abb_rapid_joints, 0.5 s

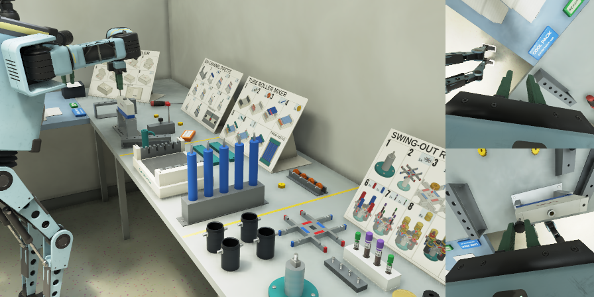R joints 113 11 -96 80 -85 86 -91, 514 -14 1000, 0 -1 -100, -36 -93 1, 20. L joints 95 57 -75 118 86 -97 -29, 418 267 993, -1 1 -100, 100 1 -1, 30. Torso joints 469. Base. Camera -666 -1689 1508, 69 61 -38, 66 -75 0
T_ROB_R: MoveAbsJ [112.5,10.9,-96.4,79.5,-85.0,85.8,-90.7], vmax, fine, tool0;
T_ROB_R: g_MoveTo 20.5;
T_ROB_L: MoveAbsJ [94.6,56.9,-74.8,118.1,85.6,-97.5,-29.1], vmax, fine, tool0;
T_ROB_L: g_MoveTo 30.3;
Set_torso [469.2];
Set_base [0.0,0.0,0.0];

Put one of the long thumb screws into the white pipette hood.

T_ROB_R: MoveAbsJ [111.8,10.9,-97.5,79.6,-85.5,84.3,-90.7], vmax, fine, tool0;
T_ROB_R: g_MoveTo 0.0;
T_ROB_L: MoveAbsJ [94.6,56.9,-74.8,118.2,85.6,-97.5,-29.1], vmax, fine, tool0;
Set_base [0.1,-0.2,0.0];
